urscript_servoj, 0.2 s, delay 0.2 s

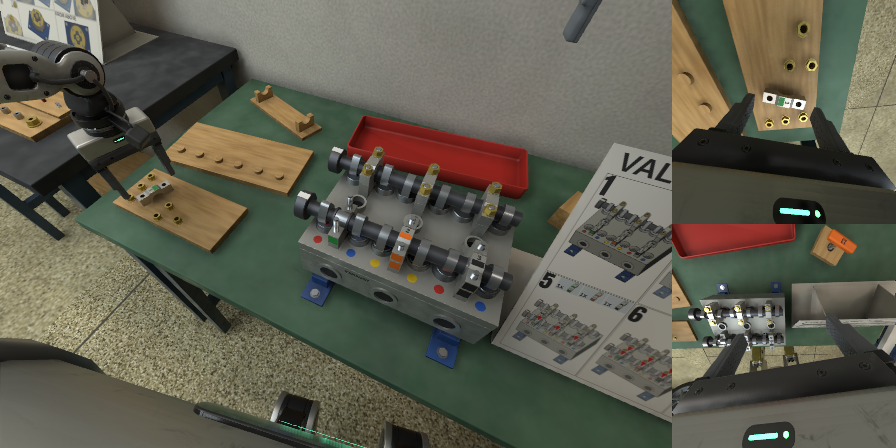R joints 128 33 -108 82 -60 98 -134, 468 -178 359, 0 0 -100, 0 -100 0, 110. L joints 103 73 -125 86 -85 68 71, 419 470 60, 0 0 -100, -86 51 0, 78. Torso joints 387. Base. Head 14 53. Camera 111 18 471, 58 15 -80, 25 -97 0
servoj([2.2317, 0.5807, -1.8855, 1.4305, -1.0440, 1.7178, -2.3408]) # right
rq_move(0) # right
servoj([1.8000, 1.2764, -2.1733, 1.5085, -1.4766, 1.1955, 1.2309]) # left
rq_move(73) # left
set_torso([0.387])
set_base([0.000, 0.000, 0.0000])
set_head([0.2524, 0.9313])

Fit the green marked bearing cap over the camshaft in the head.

servoj([2.2330, 0.5799, -1.8849, 1.4280, -1.0430, 1.7200, -2.3417]) # right
servoj([1.6881, 1.2618, -2.1147, 1.4809, -1.4922, 1.1447, 1.2292]) # left
set_torso([0.386])
set_base([0.000, 0.000, 0.0003])
